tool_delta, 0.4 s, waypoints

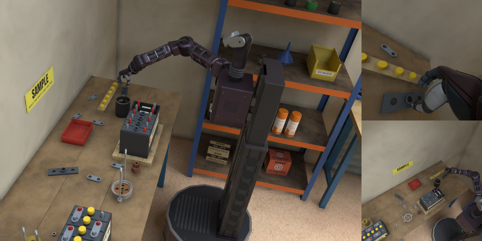R -180 1159 1854, 0 100 0, -82 0 57, 34, tips 12 16 104, 20 63 106, 5 63 105, -8 34 55, -18 33 50. Base. Camera 2011, 8 59 80, 99 -13 0

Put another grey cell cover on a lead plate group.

R494500551500500501501t500500500m500500500r500500500l500500500 B500500500
